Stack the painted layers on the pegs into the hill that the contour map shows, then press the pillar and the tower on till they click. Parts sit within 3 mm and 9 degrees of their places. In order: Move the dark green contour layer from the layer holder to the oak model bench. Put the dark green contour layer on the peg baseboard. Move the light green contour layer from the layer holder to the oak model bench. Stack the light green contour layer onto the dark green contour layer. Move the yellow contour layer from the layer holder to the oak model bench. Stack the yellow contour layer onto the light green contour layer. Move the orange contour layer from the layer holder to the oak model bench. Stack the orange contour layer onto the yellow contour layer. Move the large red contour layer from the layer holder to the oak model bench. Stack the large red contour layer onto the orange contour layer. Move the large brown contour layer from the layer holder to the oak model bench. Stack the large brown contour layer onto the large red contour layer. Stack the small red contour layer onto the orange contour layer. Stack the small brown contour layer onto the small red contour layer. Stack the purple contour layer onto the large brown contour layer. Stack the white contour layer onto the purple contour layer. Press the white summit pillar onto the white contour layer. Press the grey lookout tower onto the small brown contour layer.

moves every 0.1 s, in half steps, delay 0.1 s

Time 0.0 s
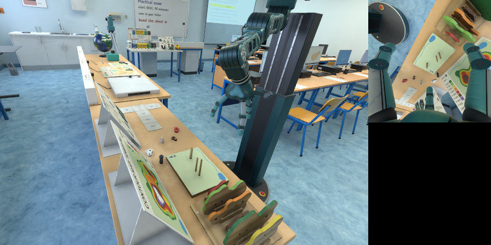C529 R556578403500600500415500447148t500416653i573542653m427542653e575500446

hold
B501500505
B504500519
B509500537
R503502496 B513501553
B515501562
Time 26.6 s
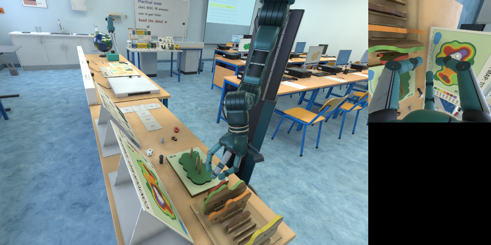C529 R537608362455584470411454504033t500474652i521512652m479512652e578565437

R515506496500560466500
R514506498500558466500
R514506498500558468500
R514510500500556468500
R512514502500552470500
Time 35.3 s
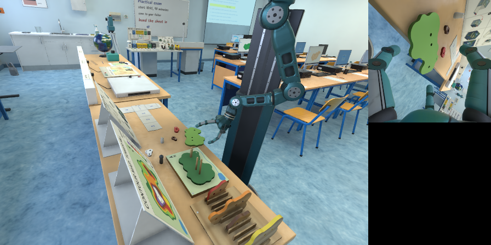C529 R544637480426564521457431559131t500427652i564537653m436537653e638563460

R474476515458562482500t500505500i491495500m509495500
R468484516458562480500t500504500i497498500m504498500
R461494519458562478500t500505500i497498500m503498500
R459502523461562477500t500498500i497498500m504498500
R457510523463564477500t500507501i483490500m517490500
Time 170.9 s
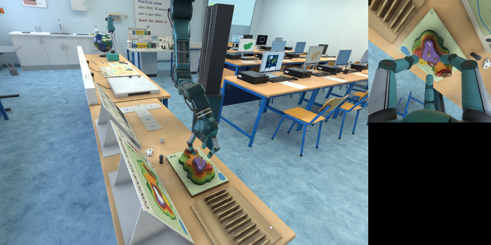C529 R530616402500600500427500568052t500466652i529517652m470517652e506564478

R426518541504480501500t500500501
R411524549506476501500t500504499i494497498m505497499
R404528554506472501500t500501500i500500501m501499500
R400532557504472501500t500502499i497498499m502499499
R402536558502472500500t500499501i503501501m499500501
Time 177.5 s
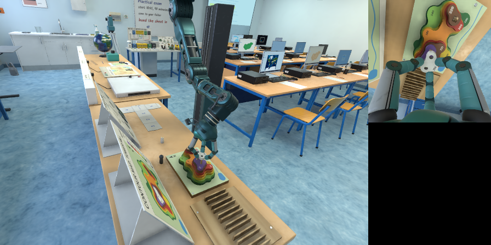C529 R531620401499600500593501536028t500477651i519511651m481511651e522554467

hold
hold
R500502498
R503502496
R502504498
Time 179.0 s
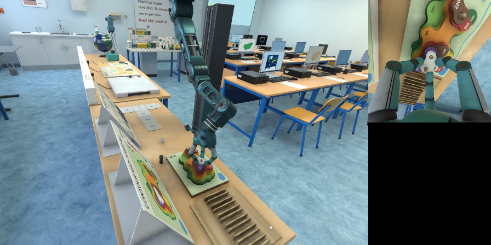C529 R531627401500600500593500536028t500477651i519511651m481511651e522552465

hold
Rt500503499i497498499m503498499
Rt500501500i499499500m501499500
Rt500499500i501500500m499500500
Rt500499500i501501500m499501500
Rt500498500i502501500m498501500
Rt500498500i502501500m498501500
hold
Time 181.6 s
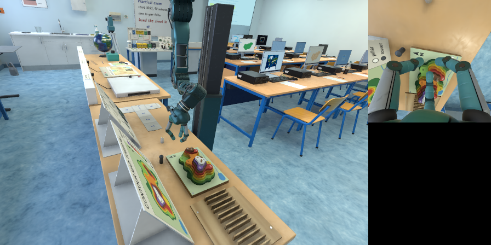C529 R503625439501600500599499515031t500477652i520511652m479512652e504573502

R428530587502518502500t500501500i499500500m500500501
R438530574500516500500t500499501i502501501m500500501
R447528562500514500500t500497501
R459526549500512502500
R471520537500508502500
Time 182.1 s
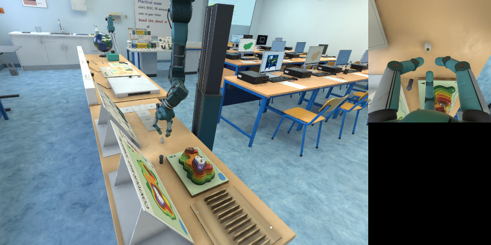C529 R486633459501600500600499500030t500476653i520511653m479512652e499575524

R485512520
hold
R500500500
hold
R500502500
R500516500
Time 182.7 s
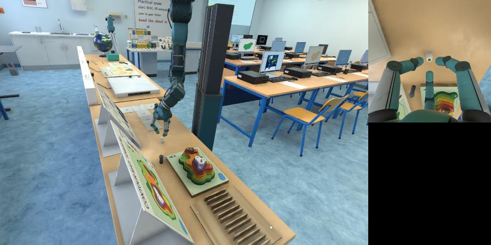C529 R483635463500600500600500497031t500476653i520512653m479512653e499574528

R498532500
R498540500
R500542500t500503500i497498500m503499500
R500538498t500503499i496497498m504498498
R500528500t500510496i487493494m512493494
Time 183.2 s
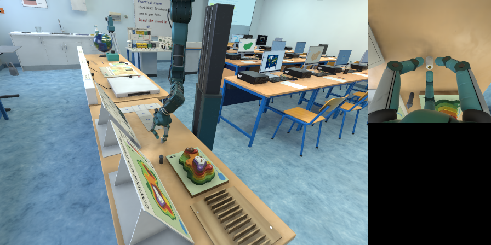C529 R483644463500600501600500497028t500477653i519511653m480511653e499574527

R500514500t500501499i498499499m501499499
Rt500506498i493496497m507496497
Rt500508497i490494495m510494496
Rt500512495i486492492m514492493
Rt500513494i483490490m516491491
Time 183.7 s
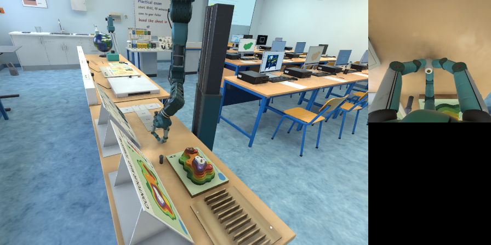C529 R483647463500600500600500497014t500483650i512507650m487507650e499574527

Rt500514493i482490489m517490489
Rt500515492i482489488m518490488
Rm518489488
Rt500516491i481489487
Rm519489487
R502496498t500517491i480488486m520488486
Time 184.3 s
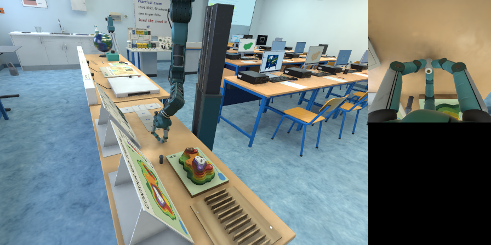C529 R483647463500600500600500498013t500484650i512507650m488507649e499574527

R508476487500490500500i479488485
R518454470500476498500t500518490m521488485
R536444444502458498500i478487484m522487485
R553444422504444499500m522487484
R563446405504436497500t500519489i477487483
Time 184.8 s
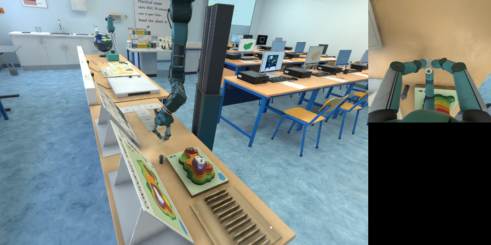C529 R487639457501600501599499515013t500484650i511507650m488507649e499575524

R568450400503436496500m523487484
R570454398500438498500t500520489i476486482m524486483
R572458399498440498500t500520488m524486482
R576460399498440498500
R576462401498442498500
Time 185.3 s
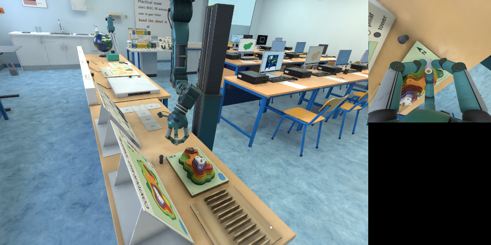C529 R505626430500600504574497567012t500484650i511507649m488507649e503573504

R571468408496446497500
R566474416496452497500
R558480429496458499500
R550484442496466499500
R540490457496474497500
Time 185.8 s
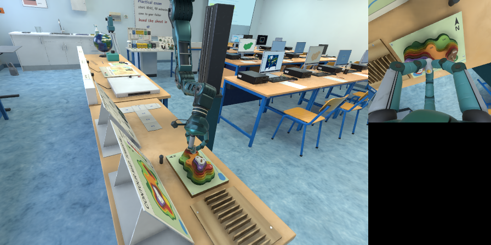C529 R524618407499600502535498594012t500484650i511507649m488507649e510567484

R529492465496480497500
R515496482
R505498495498496500500
hold
hold
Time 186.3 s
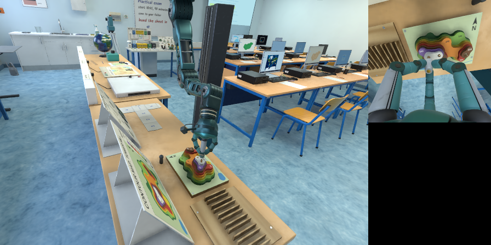C529 R531616399500600500520500598012t500484650i511507649m488507649e513563479

hold
R500506500
R500510500
R500512500
R498512500
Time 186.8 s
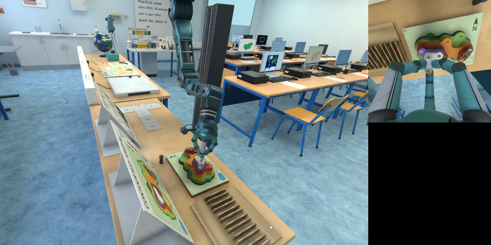C529 R531617399500600500520500598012t500484650i511507649m488507649e513563479

R498512500
R500510500
R500510500
R500512500
R500512500
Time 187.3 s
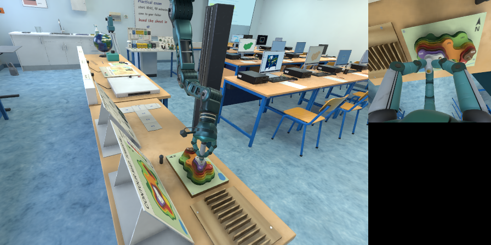C529 R531620399500600500520500598012t500484650i511507649m488507649e513563479

R500510500
R500512500
R500514500
R500518500
R500522500
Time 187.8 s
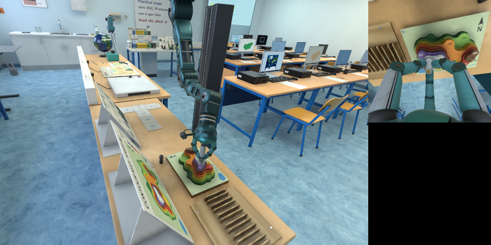C529 R531622399500600499520501598012t500484650i511507649m488507649e513563478

hold
hold
R498512500
R498506500
R498500500
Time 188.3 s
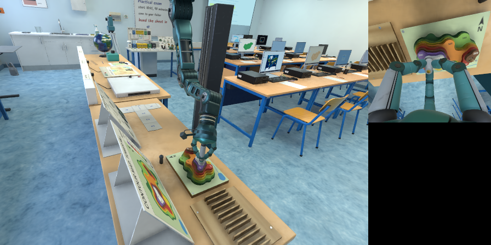C529 R531622399500600499520501598012t500484650i511507649m488507649e513563479

R500496500
R500494500
hold
hold
R500498502
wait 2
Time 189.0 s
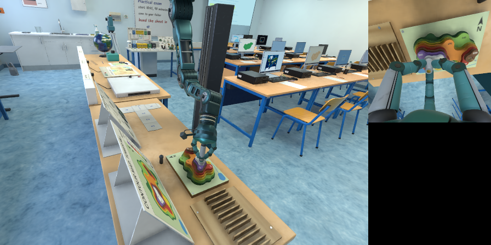C529 R531622399500600500520500598012t500484650i511507649m488507649e513564479

hold
Rt500512494i484491490m515491490
Rt500502499i497498499m503498499
Rt500499500i501500500m499500500
Rt500499500i501501500m499501500
Rt500499499i501501499m499501499
Rt500498499i502501499m498501499
Rt500492501i509505501m492505501
Rt500490502i510506502m491505502
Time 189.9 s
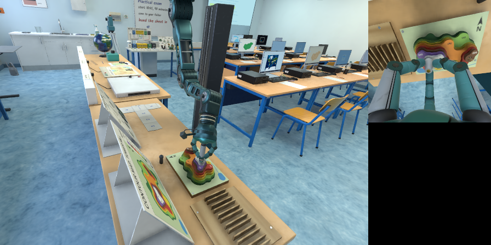C529 R531622399500600500520500598019t500480650i514508649m485509649e513564479

Rt500493502i509505502m492505502
Ri506503502m495503502
Rt500499500
Rt500499501m498501501
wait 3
R498476500
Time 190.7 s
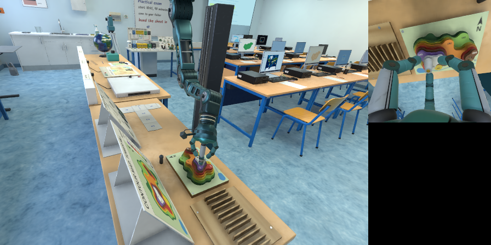C529 R531622399500600500520500598041t500471653i525514652m475514652e513564479

R494454503500504500500
R471450518502518498500
R442464539504532497500t500504500i498499500m502499500
R417490550503540496500t500505500i496498500m504498500
R404518552502544498500
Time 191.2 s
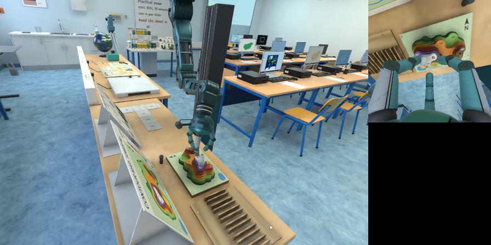C529 R525613403501600501532499595041t500471653i525514652m475514652e510565482

R403540548502544502500t500503499i497498499m503498499
R408550542501540504500t500508497i491495496m509495496
R417554535501534504500t500501500i499500500m501499500
R427554531500530502500
R440550526500526502500t500496501
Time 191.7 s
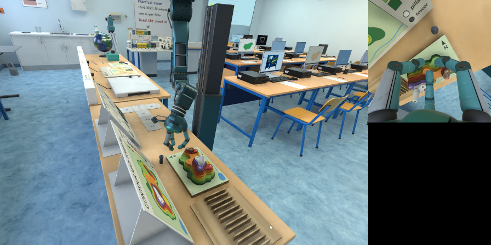C529 R500623415501600501564498577023t500480651i517510650m483510650e502571493

R448544523500522502500m498501501
R459536519498518502500t500499500
R470528514498514502500
R483514508
R496504501500502502500
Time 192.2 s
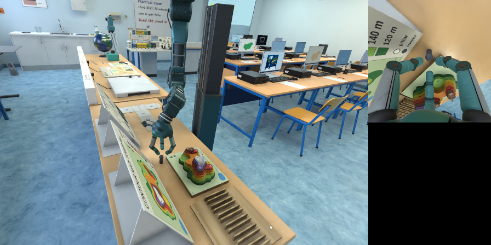C529 R487634421501600500578499563031t500476652i520512652m480512652e499572498

hold
hold
R500516498
R500532498
R500542500
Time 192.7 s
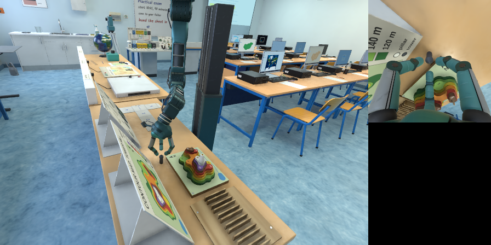C529 R486636421500600500579500562031t500476652i520512652m479512652e499572497

R500542500t500502500i498499500m502499500
R500536500t500503499i497498499m503498499
R500528500t500511496i486492494m514492494
R500516500t500501500i499500500m501500500
Rt500507498i491495496m509495496
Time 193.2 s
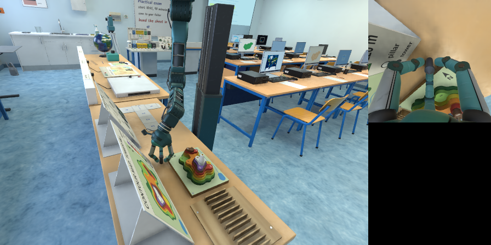C529 R486646421500600500579500562022t500480651i516509651m484509651e499571495

Rt500507498i492495496m508495496
Rt500511495i487492493m513492493
Rt500517491i480488487m520488487
Rt500520488i476486482m524486482
Rt500520488
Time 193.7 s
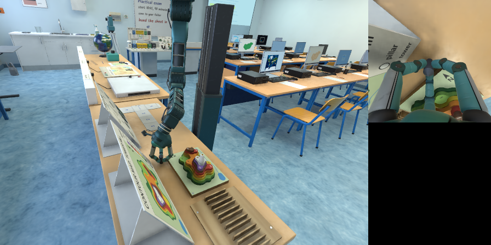C529 R486646421500600500579500562011t500484650i511507649m489507649e499571495

Rt500520488
hold
hold
R512472502500492500500
R528442502500480502500
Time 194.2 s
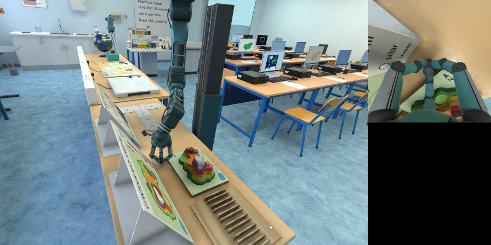C529 R487646421500600500578500562011t500485650i511506649m489506649e499571495

R554422505501462504500
R577420510502446502500
R591428514502442500500
R595442517502446500500
R589460516500454498500
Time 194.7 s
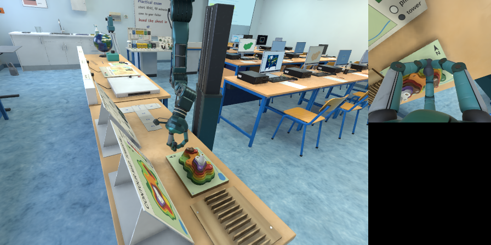C529 R505626423497600500547502588010t500485650i511506649m489506649e502573503

R577474514501464496500
R563484512503472496500
R547490510503480496500
R526494503501488496500
R508498501500496498500
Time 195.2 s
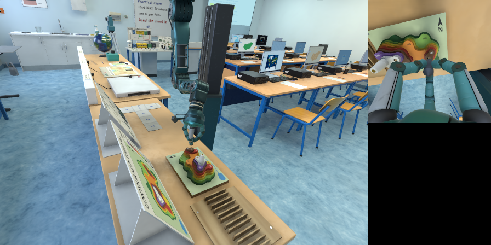C529 R522620426499600500521500598010t500485650i511506649m489506649e504573505

R500500500
hold
hold
R500504500
R500508500
R500512500
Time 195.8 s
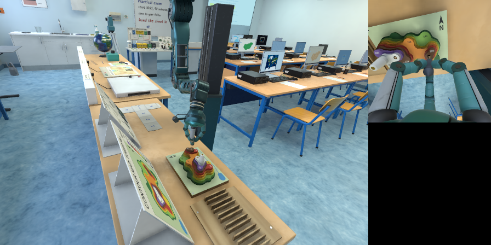C529 R522621426500600500520500598010t500485650i511506649m489506649e504573505

R498512500
R498512500
R500510500
R500510500
R500510500
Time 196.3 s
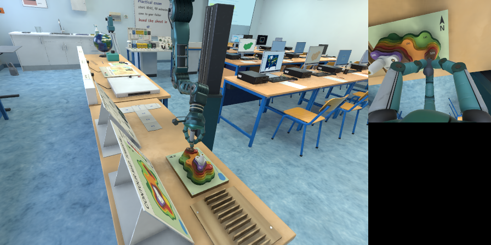C529 R522624426500600500520500598010t500485650i511506649m489506649e504573505

R500512500
R500510500
R500510500
R500512500
R500512500
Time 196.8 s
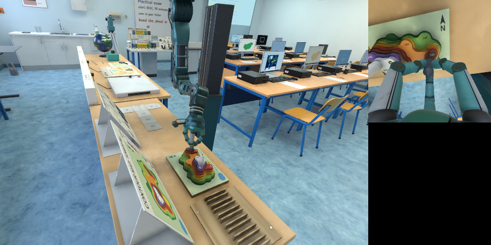C529 R522627426500600500520500598010t500485650i511506649m489506649e504574506

R500514500
R500518500
R500522500
hold
R500520500
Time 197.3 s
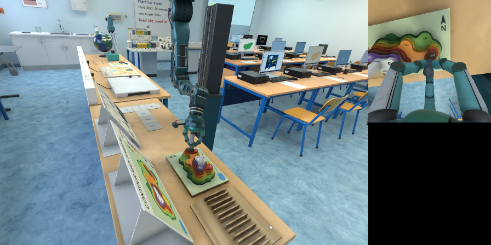C529 R522627426500600499520501598010t500485649i511506648m489506648e504573506

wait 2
R500514500
R500506500
R500500500
R500496500
R500494500
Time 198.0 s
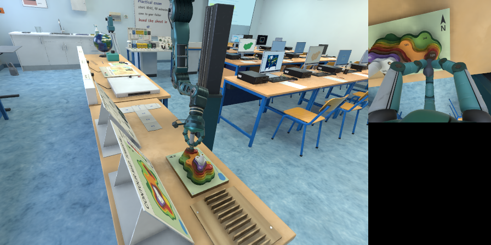C529 R522627426500600500520500598010t500485650i511506648m489506648e504574506

hold
hold
R500500502
hold
hold
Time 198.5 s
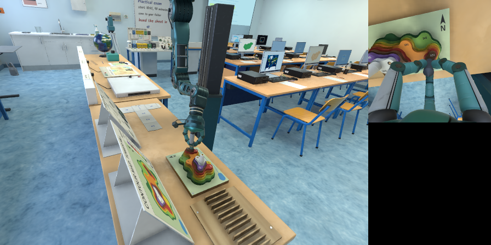C529 R522627426500600500520500598010t500485650i511506649m489506649e504574506

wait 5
Rt500514493i483490489m517490489
Rt500504498i495497497m505497497
Rt500499500i501500500m499500500
R500500500t500499500
Rt500498500i501501500m499501500
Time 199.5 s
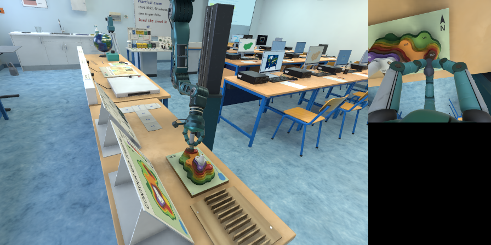C529 R522627427500600500520500598014t500483650i513507649m487507649e504574506

Rt500498500i501501500m499501500
Rt500493501i507504501m493504501
Rt500491501i511506502m489506502
Rt500492501
Rt500495501i506504502m494504502
hold
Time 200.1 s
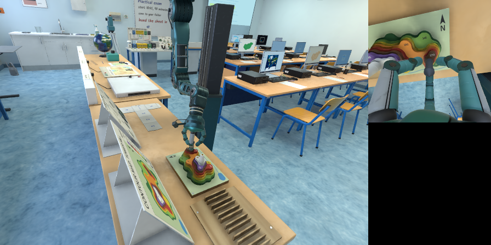C529 R522627427500600500520500598036t500473651i523513651m477513651e504574506

Rt500498501i502501501m498501501
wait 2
R500476500t500496500i503502500m497502500
R500450500t500491500i508505500m492505500
R497430508498500500500t500490500i509505500m491505500
R493422521496500499500i507504500m493504500
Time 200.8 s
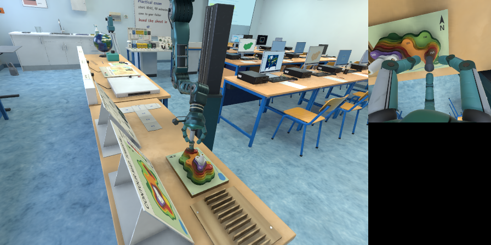C529 R522622426500600500520500598048t500467652i527516652m473516652e504574505

R488430545496500499500
R483446564
R483466570502500500500
R485482567506500501500
R487490555
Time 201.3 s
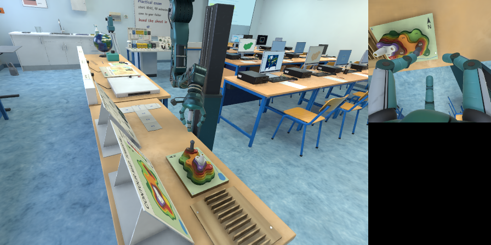C529 R519606439501600497520503598063t500460652i534520652m466520652e501575514

R490494543504500501500
R495498524
hold
hold
R500500500
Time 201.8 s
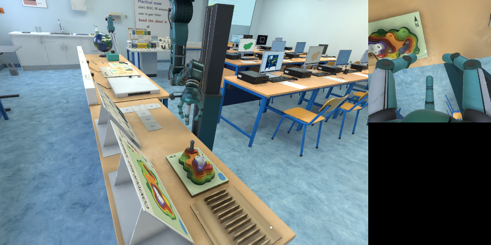C529 R517604448500600499520501598063t500460652i534520652m466520652e498575521

hold
hold
hold
hold
hold
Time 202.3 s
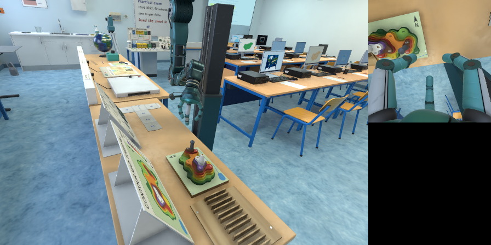C529 R517604448500600500520500598063t500460652i534520652m466520652e498575521

hold
hold
hold
hold
hold
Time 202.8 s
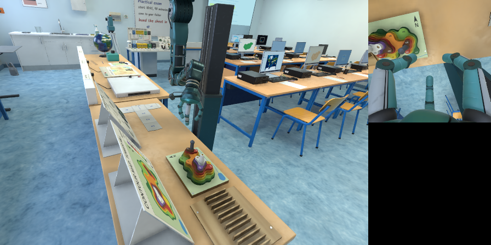C529 R517604448500600500520500598063t500460652i534520652m466520652e498575521

done
